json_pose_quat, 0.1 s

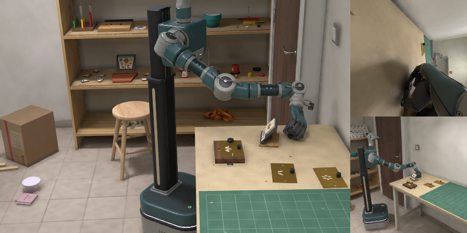R 672 -160 3, -35 -50 -80, 83 -56 -1, 13, tips 17 26 106, 18 65 108, 6 44 74, -10 40 66, -21 39 60. Base. Camera 1340 -2020 960, -51 76 -40, 84 54 -4
{"arm": {"position": [0.672, -0.160, 0.003], "rotation": [0.146, 0.836, 0.446, -0.284], "gripper": 0.013, "thumb": [0.017, 0.026, 0.106], "index": [0.018, 0.065, 0.108], "middle": [0.006, 0.044, 0.074], "ring": [-0.010, 0.040, 0.066], "little": [-0.021, 0.039, 0.060]}, "base": [0.000, 0.000, 0.000]}

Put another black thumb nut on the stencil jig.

{"arm": {"gripper": 0.009, "thumb": [0.017, 0.028, 0.106], "index": [0.018, 0.061, 0.108]}}
